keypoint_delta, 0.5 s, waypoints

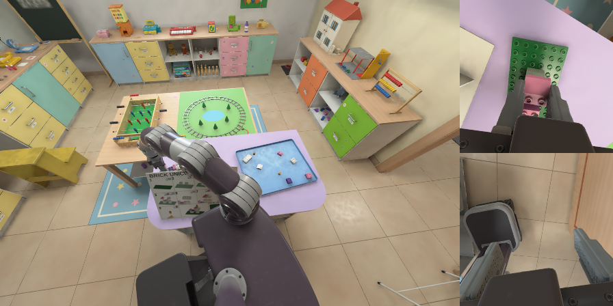R 529 641 -302, 0 100 0, 42 0 -91, 94. L -393 801 439, 0 100 0, -41 1 91, 30. Base. Head 65 56. Camera 1674, 0 83 56, 100 0 0

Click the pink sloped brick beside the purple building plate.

R501500500 L499510498515499473490500528 B500500500
